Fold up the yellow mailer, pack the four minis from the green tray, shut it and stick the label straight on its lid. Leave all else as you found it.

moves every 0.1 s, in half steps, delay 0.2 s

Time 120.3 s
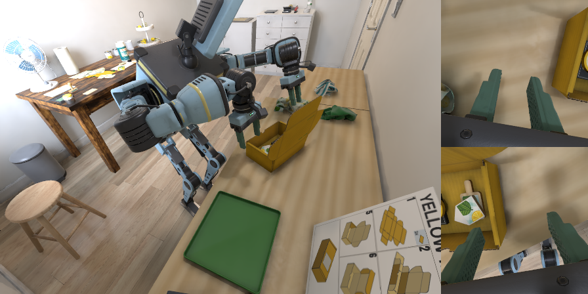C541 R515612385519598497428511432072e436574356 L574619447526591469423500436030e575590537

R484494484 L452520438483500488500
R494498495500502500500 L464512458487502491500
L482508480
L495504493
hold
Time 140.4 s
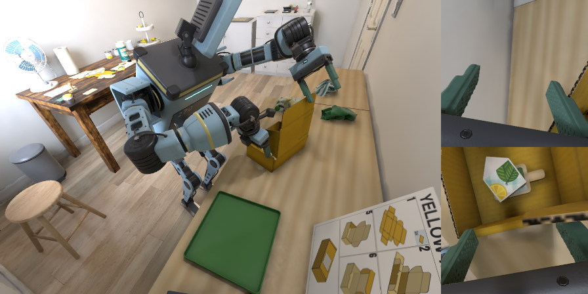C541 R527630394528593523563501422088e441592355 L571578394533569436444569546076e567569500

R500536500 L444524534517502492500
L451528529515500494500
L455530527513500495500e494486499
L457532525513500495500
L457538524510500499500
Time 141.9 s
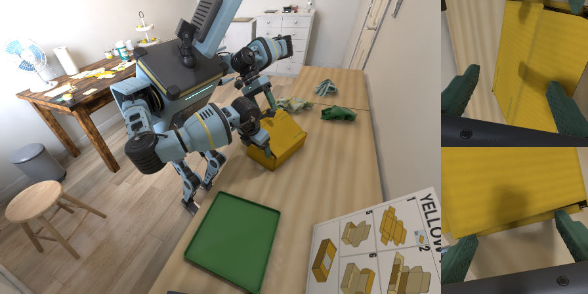C541 R527630394527593524564501423088e442593355 L536610417538579453450561562076e568573500

L495564510498500498500e506532497
L498560504494500495500e506530497
L502556498491500493500
L507548493491500491500
L511542489493500493500
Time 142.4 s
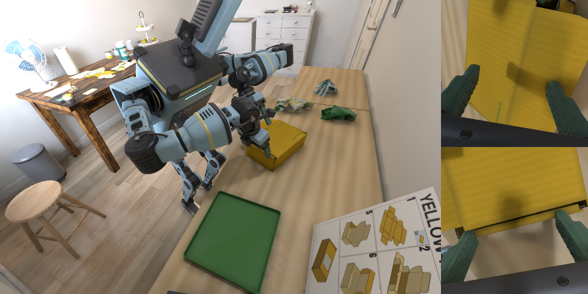C541 R527630394527593524564501423088e441592355 L534626419540577450452564559076e570581499

L516536482494500495500
L520518478
L516510482
hold
L511506489
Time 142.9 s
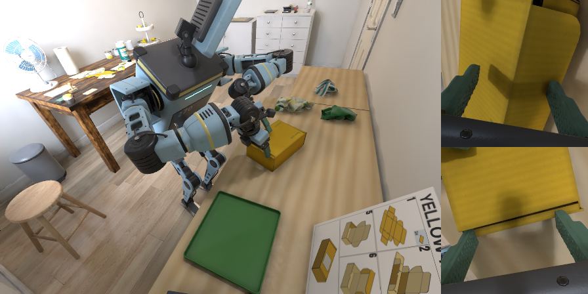C541 R527630394527593524563501422088e441592355 L536632417544572446455569556077e570585498

hold
L511504489
L513494487498500500500
L516480484502500502500
L518470480504500504500
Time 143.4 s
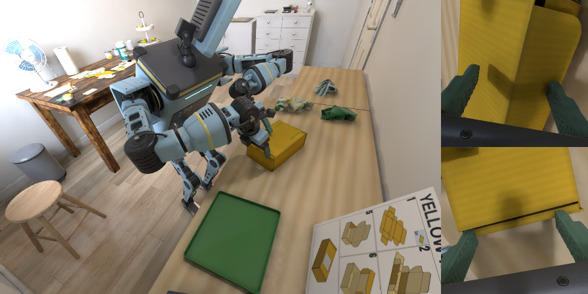C541 R527630394527593524563501422088e441592355 L536632417543573447454568557078e570585498

L516468480506500505500
L516468480505500507500
L516470482507500507500
L516472482509500509500
L518476480511500509500
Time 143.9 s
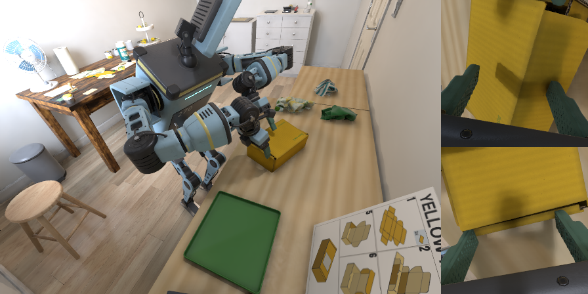C541 R527630394528593523562501422088e441592355 L539624414538580453450560562077e569581498

L519476478511500509500e493482491
L519480478511500509500e493482491
L521488476511498509500
L523498476509498509500
L519502478504500504500
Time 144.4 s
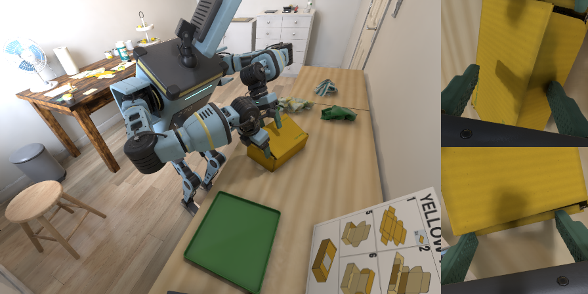C541 R527630394528593523562501422088e441592355 L542619410529589464445547569078e567577495

L511504487
hold
hold
L502514498506500505500
L500526502515500512500
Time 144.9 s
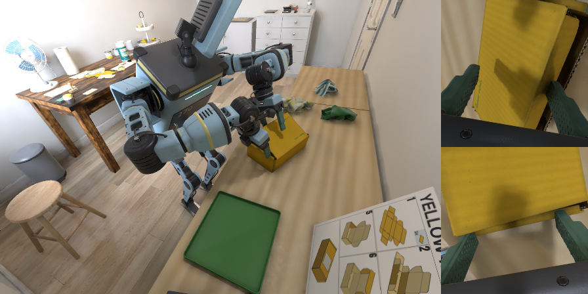C541 R527630394528593523562501421088e441592355 L543619408527590466444544570077e567577494

L498534504520500518500
L495532506524500521500
L493528509524500521500
L488524515522500519500
L481518522519500514500
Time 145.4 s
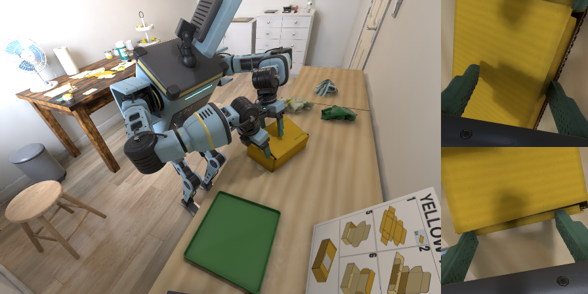C541 R527630394528593523562501422088e441592355 L542627410513598484438521576076e566582490

L477516530515500512500
L477516528509500507500e503500506
L481518522506500505500
L486518517
L491520513
